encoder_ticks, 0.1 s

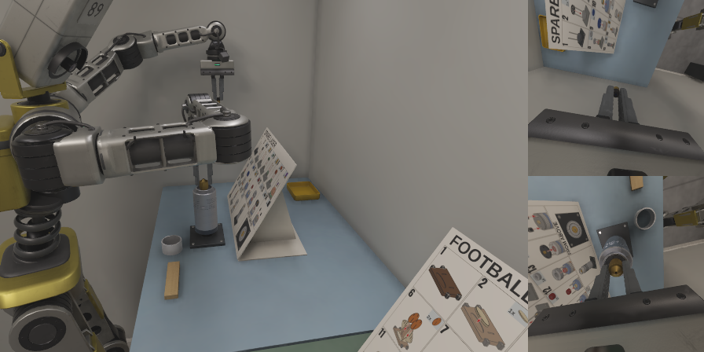R joints 93 16 -87 101 -87 93 -165, 386 -2 1043, 0 0 -100, -94 33 0, 24. L joints 127 25 -123 50 -56 101 -91, 549 262 1233, 0 0 -100, -94 33 0, 10. Torso joints 467. Base. Camera 87 -863 1397, 47 81 -35, 87 -50 1
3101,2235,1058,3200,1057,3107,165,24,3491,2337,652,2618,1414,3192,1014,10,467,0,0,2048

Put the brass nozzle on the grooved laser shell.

3099,2237,1058,3199,1057,3107,162,1,3491,2336,652,2617,1414,3193,1013,0,467,0,0,2048
